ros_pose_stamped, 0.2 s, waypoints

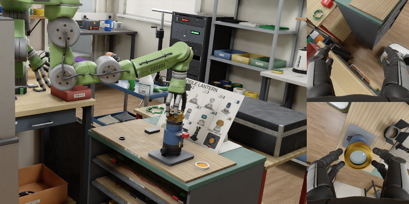R 508 -395 219, 0 0 -100, 88 47 0, 71, tips 19 -43 146, 18 44 146, -18 44 147, -18 -44 146. L 340 347 201, 52 -37 -77, -76 -62 -22, 126, tips 18 74 147, 18 -74 147, -18 -74 147, -18 74 147. Base. Camera -702 -1548 744, 66 70 -28, 74 -66 8
right_pose: {position: {x: 0.5084, y: -0.3952, z: 0.2192}, orientation: {x: -0.517, y: -0.856, z: -0.001, w: 0.001}}
right_gripper: {position: 0.0709}
right_thumb: {thumb_x: 0.0185, thumb_y: -0.0433, thumb_z: 0.1463}
right_index: {index_x: 0.0184, index_y: 0.0435, index_z: 0.1463}
right_middle: {middle_x: -0.0184, middle_y: 0.0436, middle_z: 0.1466}
right_ring: {ring_x: -0.0184, ring_y: -0.0436, ring_z: 0.1463}
left_pose: {position: {x: 0.3396, y: 0.3474, z: 0.2007}, orientation: {x: 0.834, y: -0.436, z: 0.334, w: 0.045}}
left_gripper: {position: 0.1261}
left_thumb: {thumb_x: 0.0184, thumb_y: 0.0740, thumb_z: 0.1466}
left_index: {index_x: 0.0184, index_y: -0.0741, index_z: 0.1465}
left_middle: {middle_x: -0.0184, middle_y: -0.0741, middle_z: 0.1465}
left_ring: {ring_x: -0.0184, ring_y: 0.0741, ring_z: 0.1465}
base: {forward: 0.0000, left: 0.0000, turn_left: 0.000}

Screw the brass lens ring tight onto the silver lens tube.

right_pose: {position: {x: 0.5089, y: -0.3961, z: 0.2198}, orientation: {x: -0.298, y: -0.955, z: 0.000, w: -0.001}}
right_gripper: {position: 0.0705}
right_thumb: {thumb_x: 0.0185, thumb_y: -0.0431, thumb_z: 0.1463}
right_index: {index_x: 0.0184, index_y: 0.0434, index_z: 0.1463}
right_middle: {middle_x: -0.0184, middle_y: 0.0432, middle_z: 0.1466}
right_ring: {ring_x: -0.0184, ring_y: -0.0432, ring_z: 0.1463}
left_pose: {position: {x: 0.3395, y: 0.3477, z: 0.2007}, orientation: {x: 0.834, y: -0.436, z: 0.335, w: 0.045}}
base: {forward: 0.0000, left: 0.0002, turn_left: 0.000}
